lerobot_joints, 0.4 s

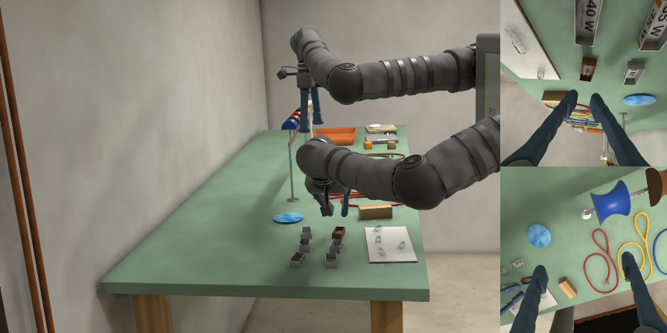R joints 86 -11 72 98 39 137 68, 455 -518 252, 0 0 -100, -44 -90 0, 124. L joints 65 7 -80 80 -104 72 -71, 445 -204 76, -27 -63 -73, 92 -40 0, 21. Camera 713 1288 562, -3 -97 -23, -100 5 -8
{"right_j1.pos": 86.2, "right_j2.pos": -10.7, "right_j3.pos": 72.0, "right_j4.pos": 98.2, "right_j5.pos": 39.4, "right_j6.pos": 137.4, "right_j7.pos": 67.6, "right_grip.pos": 100, "left_j1.pos": 64.5, "left_j2.pos": 7.2, "left_j3.pos": -80.1, "left_j4.pos": 80.2, "left_j5.pos": -104.0, "left_j6.pos": 72.1, "left_j7.pos": -71.1, "left_grip.pos": 17}

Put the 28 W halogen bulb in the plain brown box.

{"right_j1.pos": 86.2, "right_j2.pos": -10.7, "right_j3.pos": 72.0, "right_j4.pos": 98.2, "right_j5.pos": 39.4, "right_j6.pos": 137.4, "right_j7.pos": 67.6, "right_grip.pos": 100, "left_j1.pos": 68.9, "left_j2.pos": 11.1, "left_j3.pos": -78.1, "left_j4.pos": 84.2, "left_j5.pos": -101.4, "left_j6.pos": 76.2, "left_j7.pos": -71.0, "left_grip.pos": 48}
